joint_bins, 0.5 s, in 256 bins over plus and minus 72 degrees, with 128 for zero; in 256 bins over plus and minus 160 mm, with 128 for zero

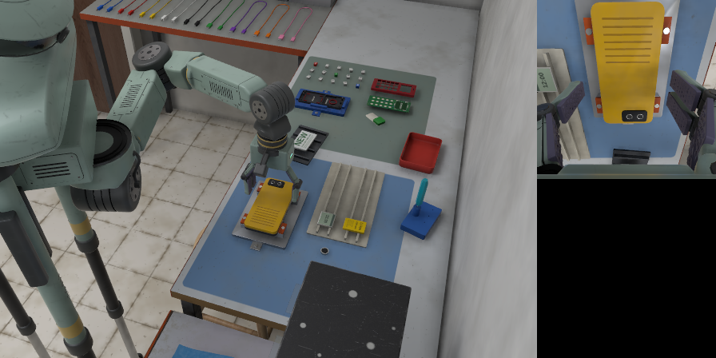R joints -77 95 75 132 76 98 64, 565 63 76, 0 0 -100, -86 51 0, 96. Torso joints 606. Base. Camera 402 -781 926, 13 72 -69, 98 -19 -1

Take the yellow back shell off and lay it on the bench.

127 127 131 130 131 126 126 204 128 128 128 128
